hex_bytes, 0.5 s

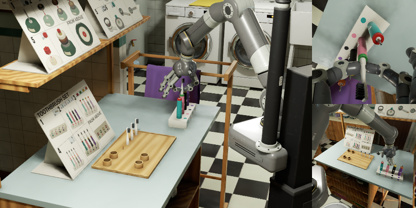R 129 858 2247, -10 98 17, -96 -5 -26, 6, tips 0 -18 157, 30 95 176, 0 12 159, -30 95 176. Camera 1867, 0 38 92, 100 0 0

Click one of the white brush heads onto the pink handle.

81580284981C8008CAFFF800800800800800800800800800800800800
